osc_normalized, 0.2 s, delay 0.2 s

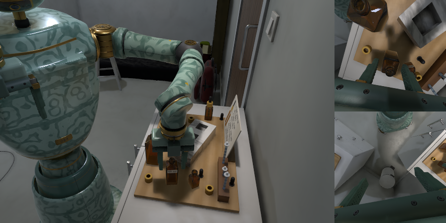R 390 -131 313, 0 0 -100, 0 100 0, 110. L 527 185 85, -1 0 -100, 61 80 0, 54. Base. Camera 881 -142 600, -62 54 -56, 66 76 0

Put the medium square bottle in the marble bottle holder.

[0.000, 0.000, 0.000, 0.000, 0.000, 0.000, -1.00, -0.001, -0.001, -0.017, -0.008, -0.007, 0.014, 0.75, 0.000, 0.000, 0.000]
